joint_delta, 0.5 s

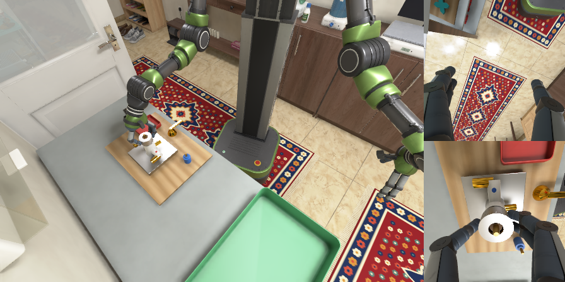R joints 8 13 78 -7 -52 -169, 612 -309 134, 0 0 -100, -96 30 0, 45, tips 0 -30 144, 12 30 146, -12 32 147. L joints 41 33 50 -27 -112 -45, 442 593 139, 0 0 -100, -100 0 0, 126, tips 0 75 145, 12 -74 147, -12 -74 147. Torso joints 773. Base. Camera 973 209 828, -53 -28 -80, -41 91 -5

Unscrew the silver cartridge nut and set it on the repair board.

R488504570438408602485t500522493i500482495m500479494 L500499503500499499500 B500500500
